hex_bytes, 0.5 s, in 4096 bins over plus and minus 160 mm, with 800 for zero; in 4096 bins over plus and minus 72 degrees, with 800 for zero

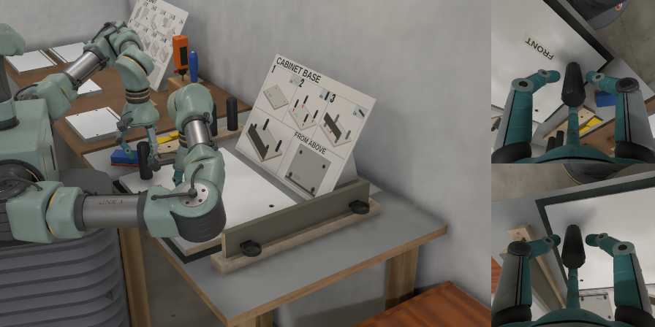R -130 760 1260, 0 100 0, 14 0 99, 45, tips 0 -31 146, 27 15 147, -26 15 147. L -285 762 1517, 0 100 0, -99 0 -17, 46, tips 0 31 146, 27 -16 147, -27 -15 146. Base. Camera 858, -1 47 88, 100 3 0

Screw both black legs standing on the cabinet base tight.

8017FD8008058071BBAF58008008008008008008008008008008017F88028021BCAD7800800800800800800800800800800800800
